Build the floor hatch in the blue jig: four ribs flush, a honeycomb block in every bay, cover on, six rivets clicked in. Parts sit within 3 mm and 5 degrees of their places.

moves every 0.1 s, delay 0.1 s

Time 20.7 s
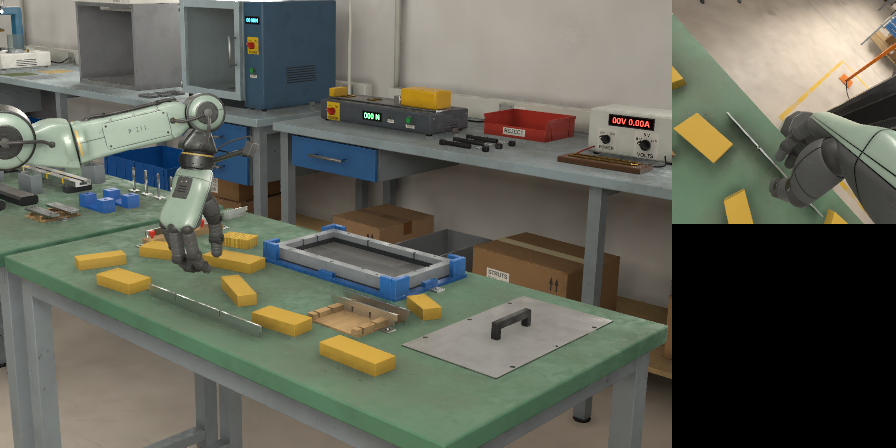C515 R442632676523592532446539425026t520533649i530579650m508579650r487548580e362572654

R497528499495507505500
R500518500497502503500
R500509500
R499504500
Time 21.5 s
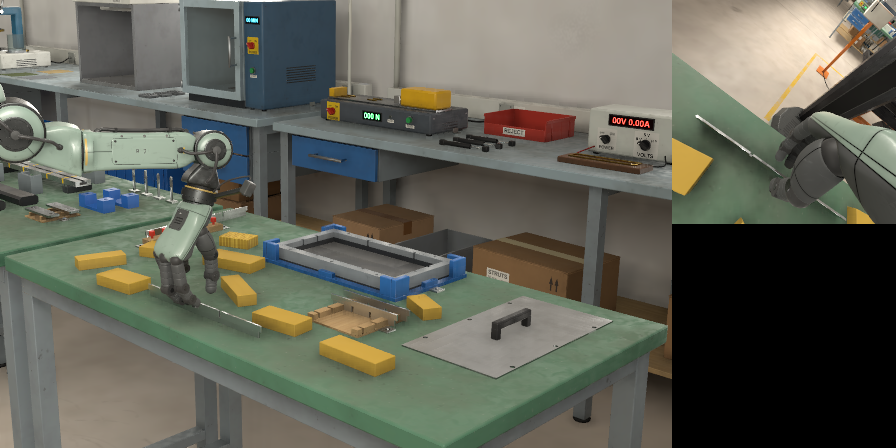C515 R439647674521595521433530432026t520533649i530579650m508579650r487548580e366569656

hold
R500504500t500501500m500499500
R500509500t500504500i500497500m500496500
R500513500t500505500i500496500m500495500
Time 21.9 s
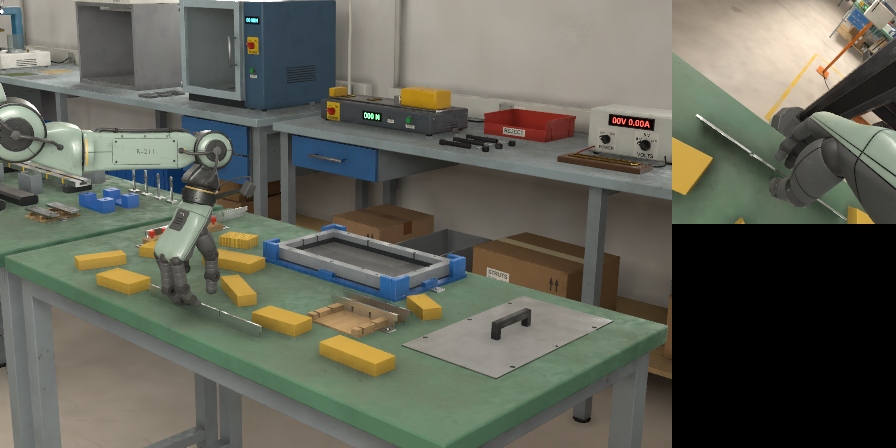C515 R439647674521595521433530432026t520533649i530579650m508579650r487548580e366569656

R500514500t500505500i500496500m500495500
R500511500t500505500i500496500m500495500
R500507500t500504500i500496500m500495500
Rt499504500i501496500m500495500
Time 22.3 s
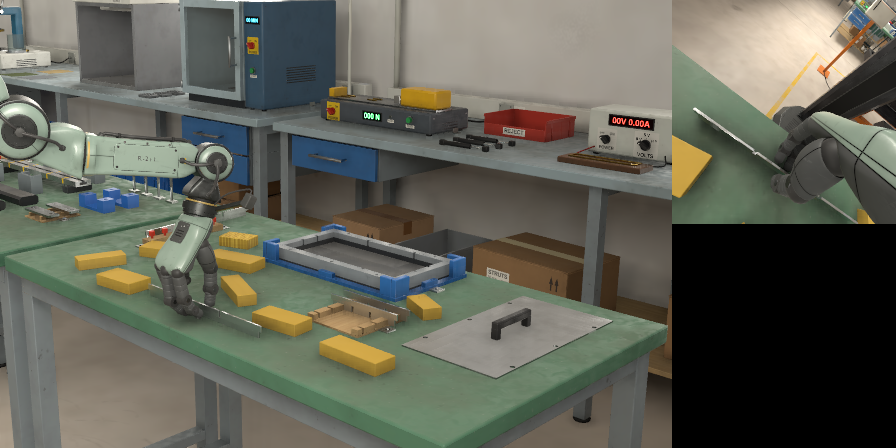C515 R439653674521595521433530432015t520539649i530574650m508572650r487548580e367568656

Rt499504500i501497501m500495500
R500502501t500505500i500497501m500495500
Rt500505500i500497501m500495500
Rt500500499i500496500m500500499
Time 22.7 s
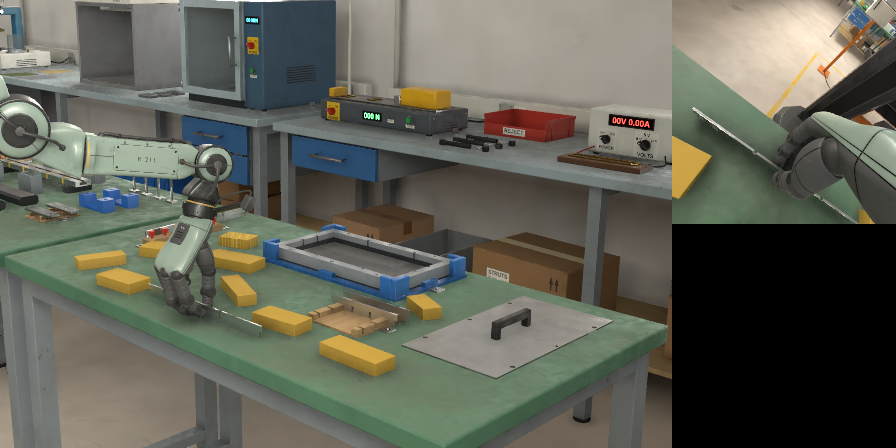C515 R439653674521595521433530432004t519544649i531567650m508567650r487548580e367567657

R500502500t500502499i501500500m500498499
Rt501509497i500498499m500496498r500500499
Rt502517495i499496498m500492497r500500496
Rt502521493i498493497m499490495
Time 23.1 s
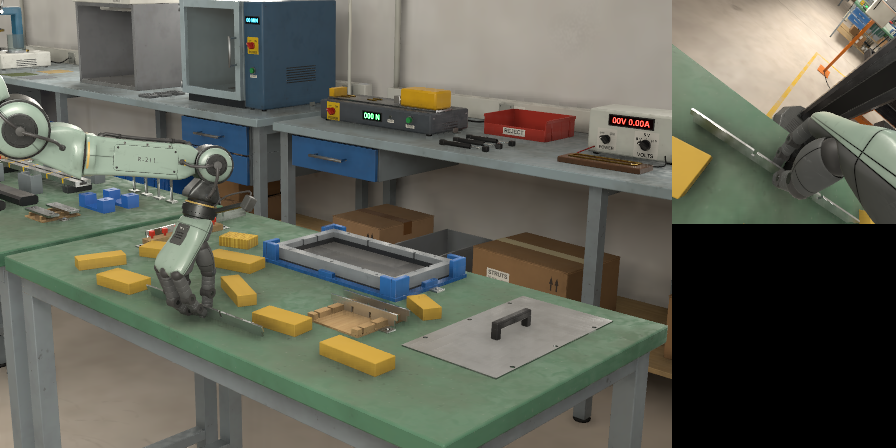C515 R439653674521595521433530432001t519545649i531564650m508565650r487548580e367567657

Rt502519493r500500496
R500499500r500500497
R500496500r500500497
R500486500r500500497
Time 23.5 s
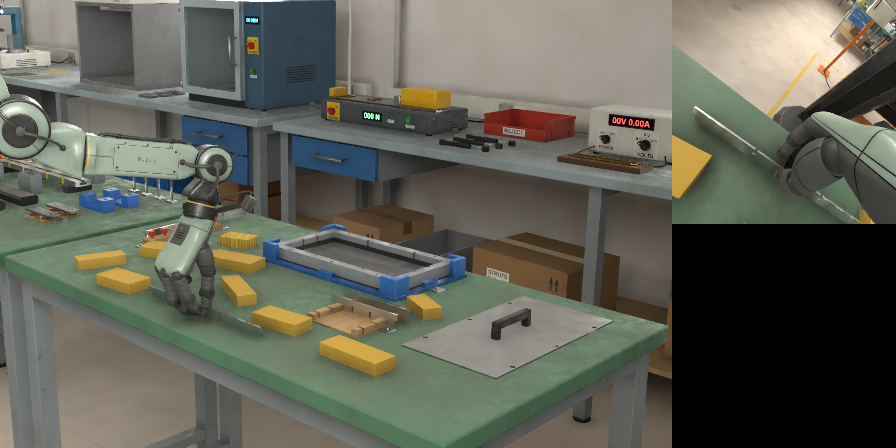C515 R439653674521595521433530432000t519547648i530565649m508564650r487548575e367568656

R499475500501500499500r500501497
R499469500504499497500
R499468499506500495500r500501497
R498468498507500493500
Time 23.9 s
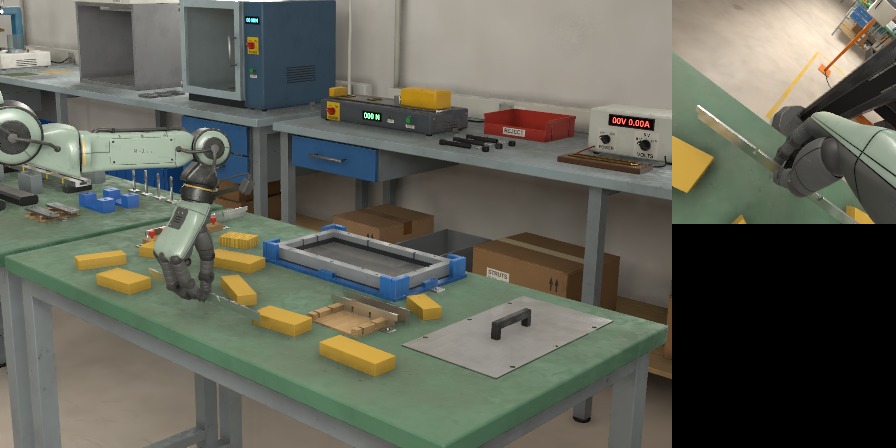C515 R439644675523594524434533433000t519547648i530565649m508564650r487549571e363571655

R498470498507500493500
R499475499506500494500r500502498
R500484500504500496500
R500494500
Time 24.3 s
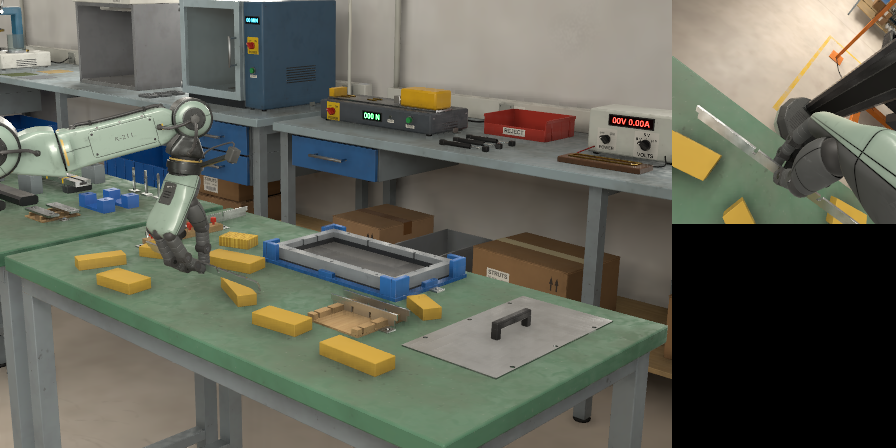C515 R439631674532589533438546437000t519547648i530565649m508564650r487550568e356576650

hold
hold
hold
R500493499502500499500
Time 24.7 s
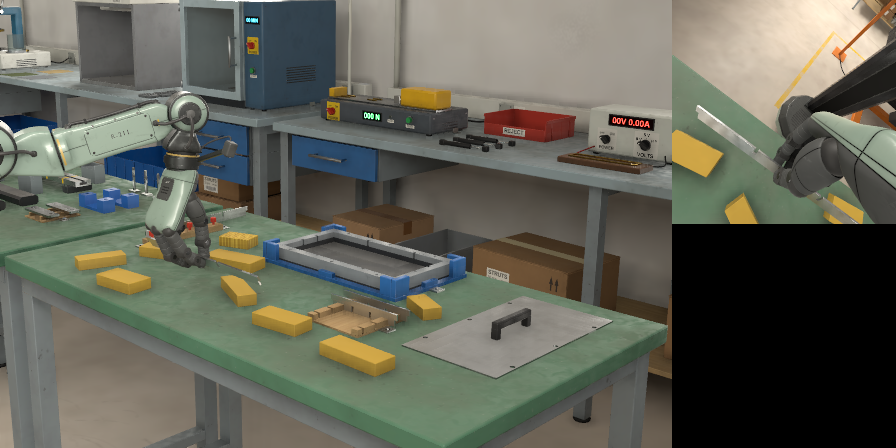C515 R439629674534588534439548437000t519547648i530565649m508564650r487552567e355576650

R499486499504500497500
R499481499506500494500
R499478499508500492500
R498477498510500491500
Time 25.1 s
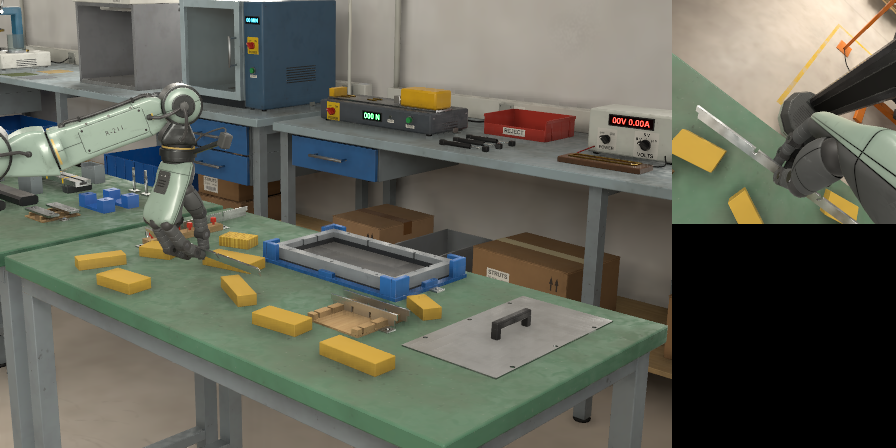C515 R439624674538584539441554440000t519547648i530565649m508564650r487552567e353577648

R498478498510500490500
R499483499508500492500
R499488500506500495500
R500493500503500497500
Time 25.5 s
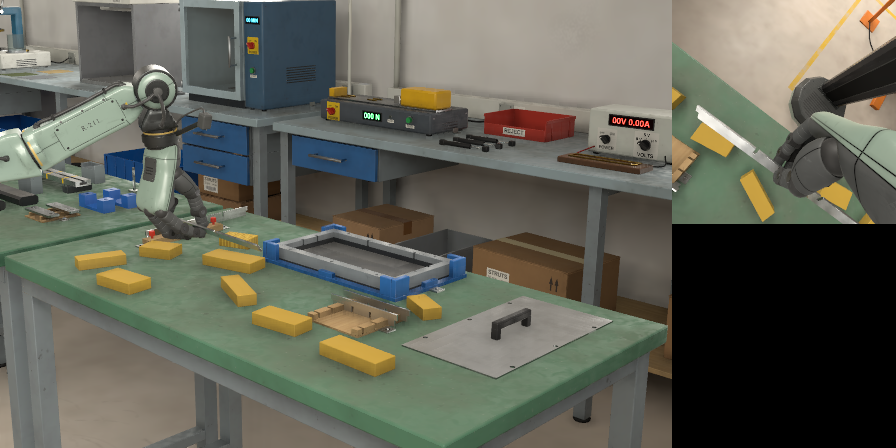C515 R439614674549572549449569448000t519547648i530565649m508564650r487552567e346581644

hold
hold
hold
hold
R500505500t502517494i498492497m499489495e500505500
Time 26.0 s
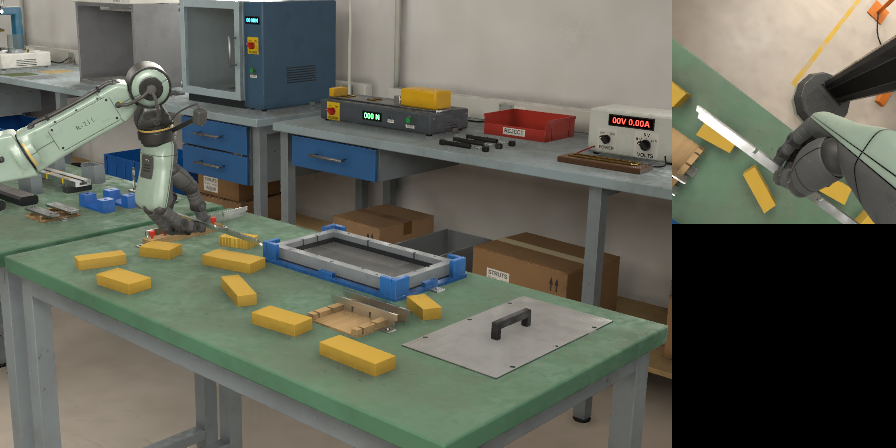C515 R439613674550570551451572450000t519547648i530565649m508564650r487552567e344581643

R500512500e500512500
R500520500e499518500
R500525500e498520499
R499523500e499520499
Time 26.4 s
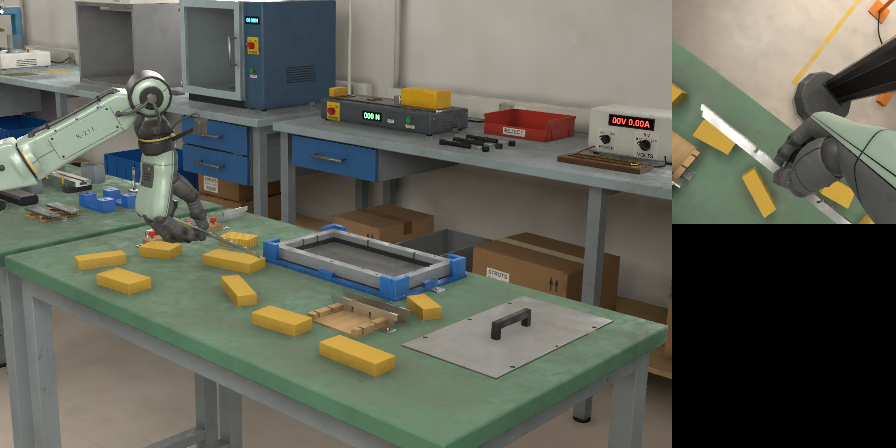C515 R439618674550570551451572450000t519547648i530565650m507564650r487552567e344586643

R499519500e500520500
R500518500e501520500
R500519500e501520500
R500516500e502520500
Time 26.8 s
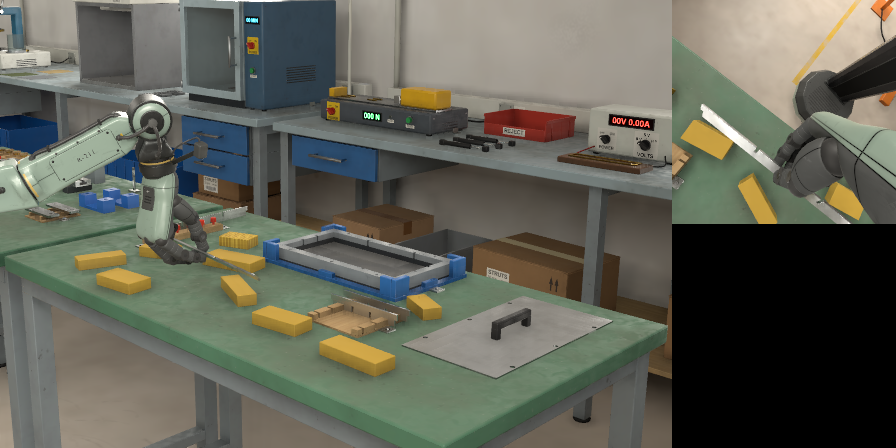C515 R439628674550570551451572450000t519547648i530565650m507564650r487552567e344595643

R500508500e502515500
hold
hold
hold
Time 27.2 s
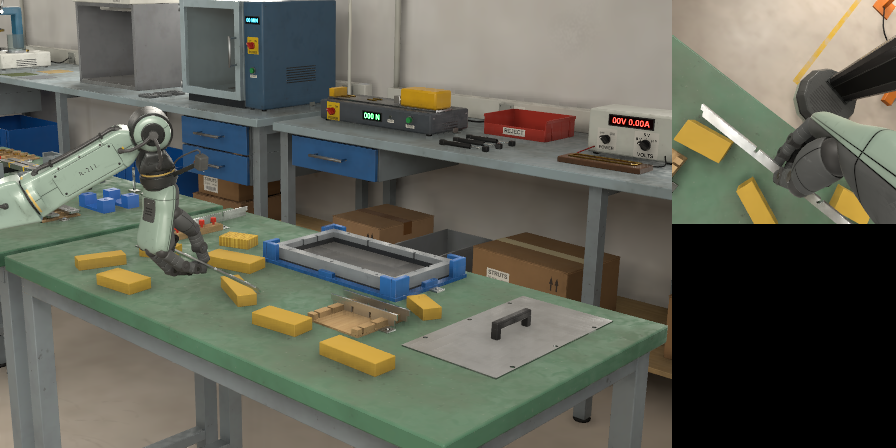C515 R439632674550570551451572450000t519547648i530565650m507564650r487552567e345601643

hold
R500501500
B500500494
B500500483
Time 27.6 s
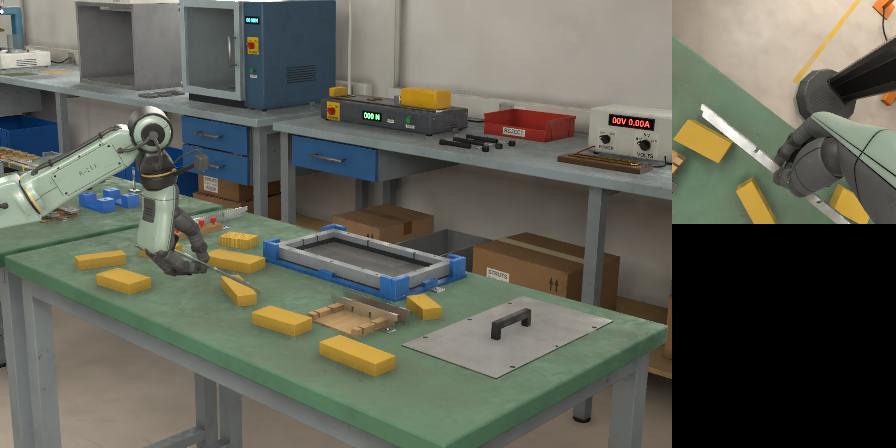C515 R439632674550570551451572450000t519547648i530565650m507564650r487552567e344601643

B500500473
R500500498 B500500474
Rt501517494 B500500485
R500500501 B503500496
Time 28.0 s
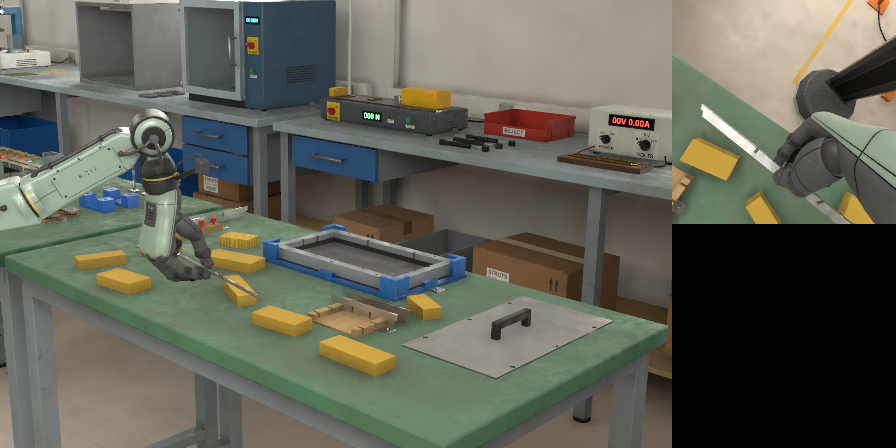C515 R442632665554570548448572453000t519547648i530565650m507564650r487552567e346601640

B510500501
B519500502
R502501501 B527500503
B535500504
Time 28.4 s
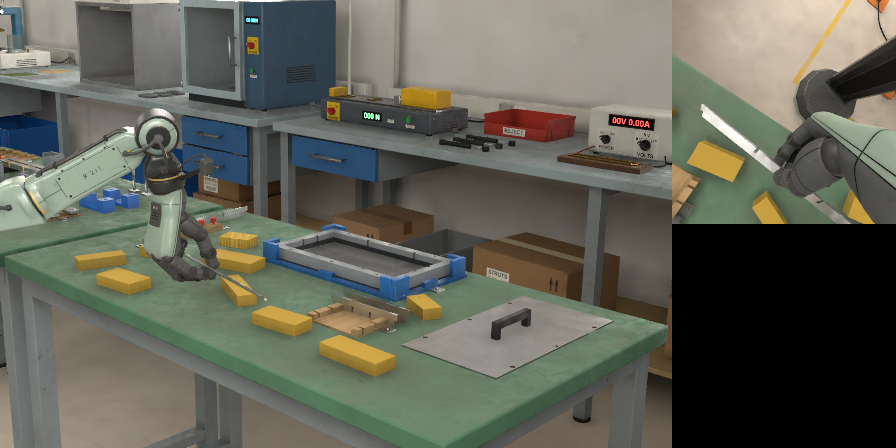C515 R445632665554569547448572454000t519547648i530565650m507564650r487552567e349601642

B542500504
B548500504
B553500504
B557501503
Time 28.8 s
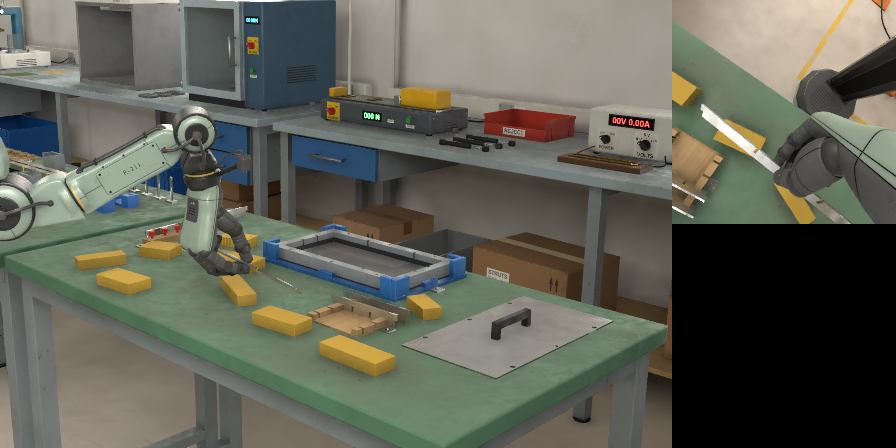C515 R461632675554570548448572454000t519547648i530565650m507564650r487552567e365601651

B560501503
B561500501
B561500500
B560500502
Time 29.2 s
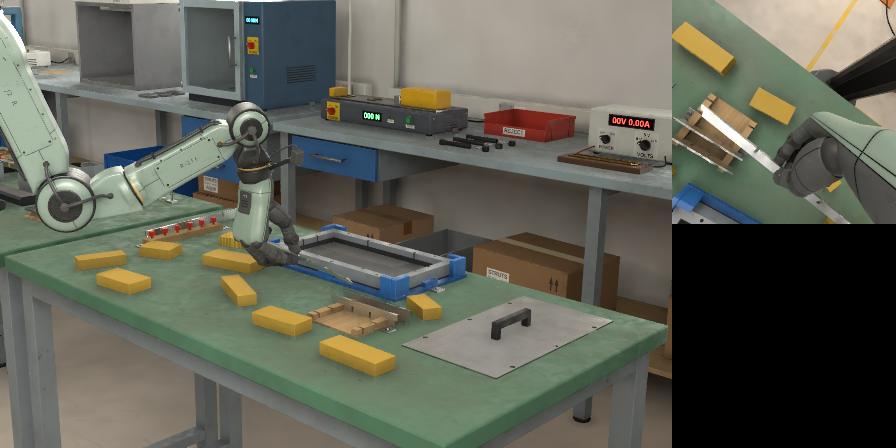C515 R483632690553570548448572453000t519547648i530565650m507564650r487552567e387601665

B558500503
B555500503
B551500503
B545500502
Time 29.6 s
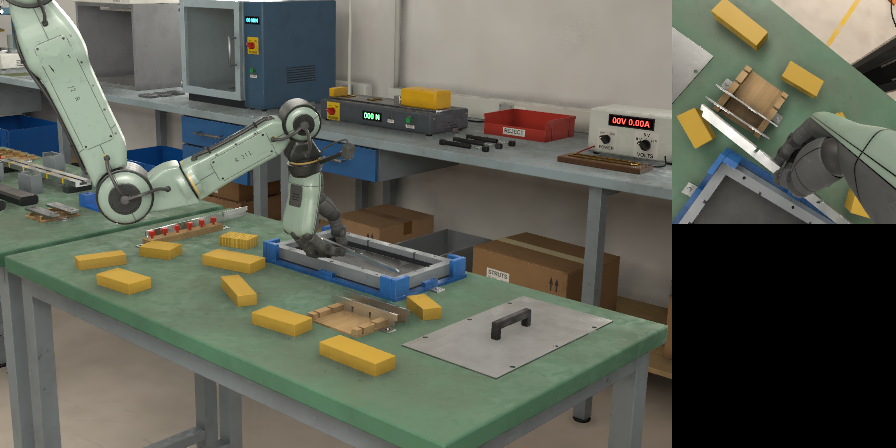C515 R505632705553570548449572453000t519547648i530565650m507564650r487552567e409601679

B539500501
Rt500516494m500490494 B532500501
B524500501
B515500501
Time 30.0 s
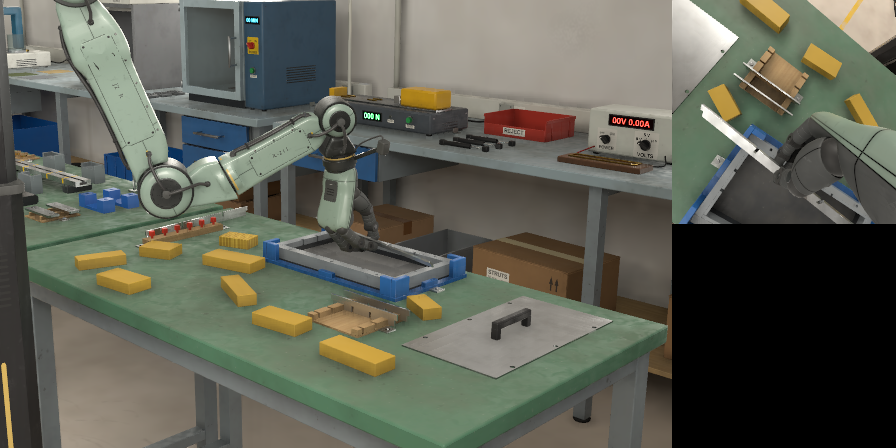C515 R520632715553570548449571452000t519547648i530565650m508563650r487552567e424601688

B507500500
hold
hold
hold
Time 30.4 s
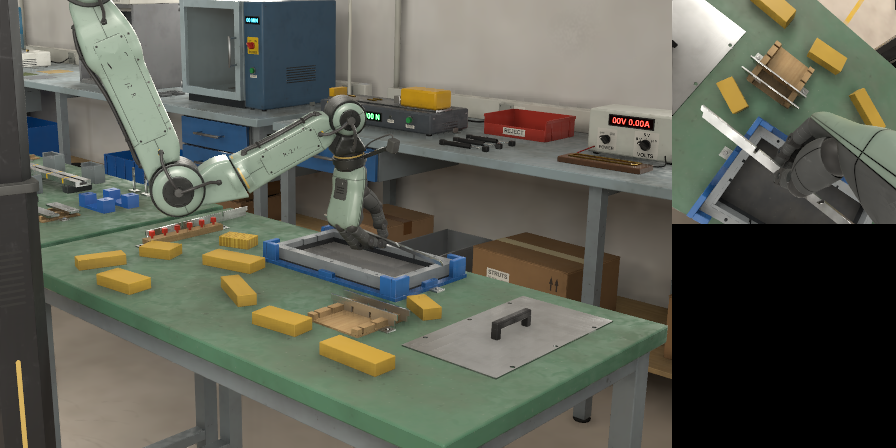C515 R523632717552570549449572452000t519547648i530565650m509563649r487552567e427601691

hold
hold
hold
hold
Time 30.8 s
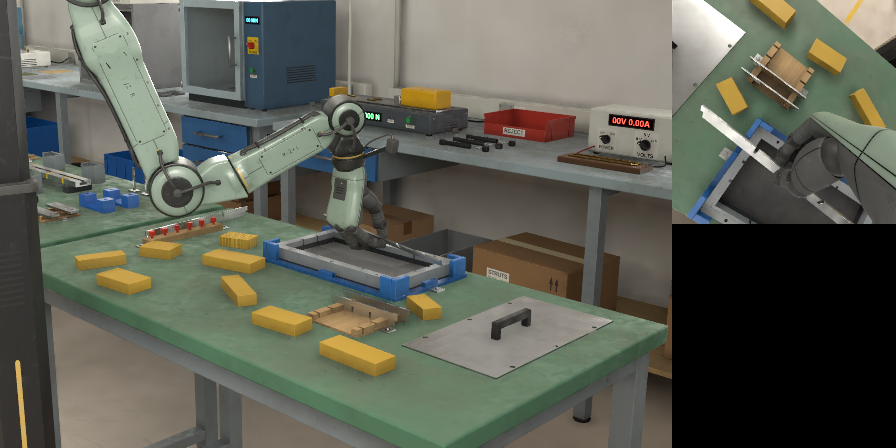C515 R523632717553570549449572452000t519547648i530565650m509563649r487552567e427601690

R501499501500495500500
R504500504499489501500
R507500507498482501500
R509499509498477501500
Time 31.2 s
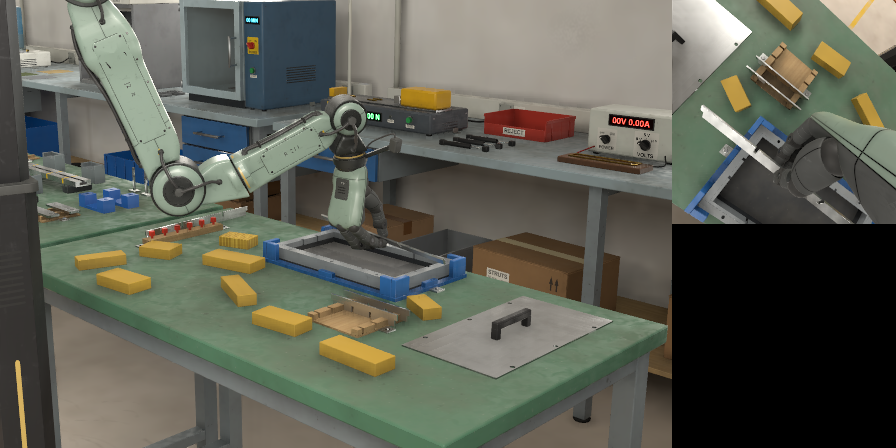C515 R523632718548570552452571448000t519547648i530565650m509563649r487552567e429600691

R510499510498474501500
R510499511498472501500
R510499511497471501500
R510499511497472501500
